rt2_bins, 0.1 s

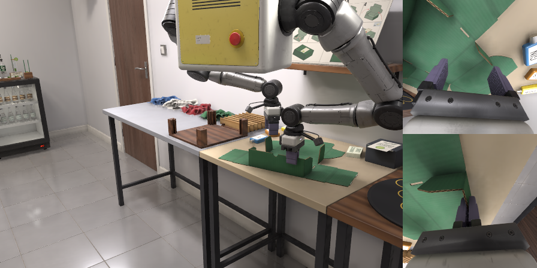R 254 -94 62, 0 0 -100, -100 -1 0, 3. L 410 67 121, 0 0 -100, 81 58 0, 83. Base. Camera -901 -558 540, 76 58 -29, 60 -80 -4

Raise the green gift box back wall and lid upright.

0 128 128 128 128 128 128 251 133 131 126 128 128 103 31 128 128 128
